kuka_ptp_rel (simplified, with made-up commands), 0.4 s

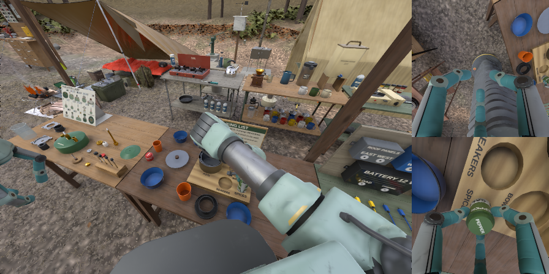R joints 88 -20 134 105 93 56 112, 414 -310 76, 1 0 -100, 76 -65 0, 44, tips 0 -30 146, 26 15 146, -26 15 146. L joints 120 67 -93 123 -114 131 -19, 353 331 464, 0 0 -100, 86 -50 0, 40, tips 0 28 147, 24 -14 147, -24 -14 147. Torso joints 495. Base. Head -15 42. Camera 106 -19 757, 71 -19 -67, -26 -97 0

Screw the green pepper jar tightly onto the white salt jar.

R: PTP_REL {A1 0.41, A2 0.23, A3 0.86, A4 -0.10, A5 0.00, A6 -1.24, A7 31.87}
R: GRIP(28.8)
L: PTP_REL {A1 -0.14, A2 0.02, A3 -0.02, A4 0.02, A5 -0.03, A6 -0.14, A7 0.06}
L: GRIP(40.4)
SET_torso({t1 0.8})
